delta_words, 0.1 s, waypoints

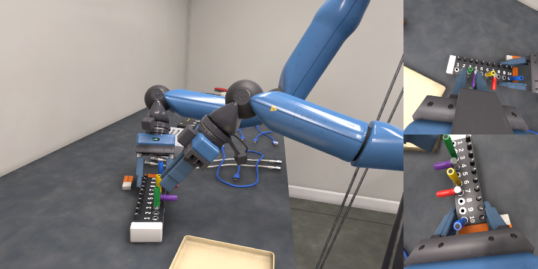R -98 345 680, 3 86 -51, -100 0 -7, 60. L -51 275 560, -63 78 -5, -8 0 100, 23. Camera 375, 2 30 96, 100 -6 0

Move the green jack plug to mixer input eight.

R right 3 down 23 near 6 tipnear 1 close 12 L left 15 down 14 near 1 tipaway 0
